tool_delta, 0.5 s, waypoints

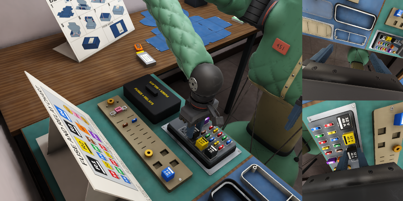R 156 616 530, 0 100 1, -80 0 -60, 27. L 356 407 329, 0 100 0, -62 0 79, 110. Camera 686, 2 68 74, 100 -3 0

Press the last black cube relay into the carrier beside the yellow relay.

R501500509500500500491 L500500500500500500500
